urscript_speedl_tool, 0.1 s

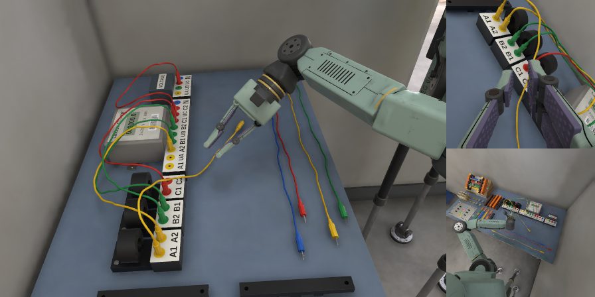R -39 470 518, -71 55 -44, -70 -51 50, 18. Base. Camera 617, -4 68 73, 100 6 0

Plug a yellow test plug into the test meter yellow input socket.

speedl(in_tool([-0.231, 0.077, -0.145, 0.50, -0.91, 0.04]), a=5)
rq_move(217)
set_base([0.000, 0.000, 0.00])
